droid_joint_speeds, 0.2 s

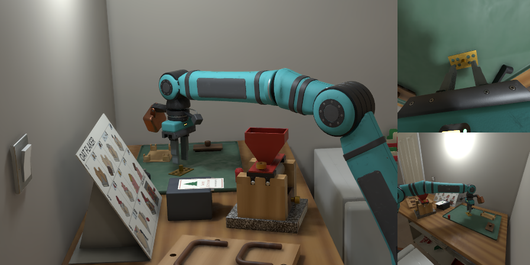R joints 39 24 69 0 86 -7, 715 -525 49, 1 0 -100, 52 85 0, 35. Base. Camera 557 1390 616, 5 -97 -25, -100 -4 -5

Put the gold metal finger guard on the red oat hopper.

[0.00, 0.00, 0.11, -0.02, -0.13, 0.00, 0.68, 0.000, 0.000, 0.00]
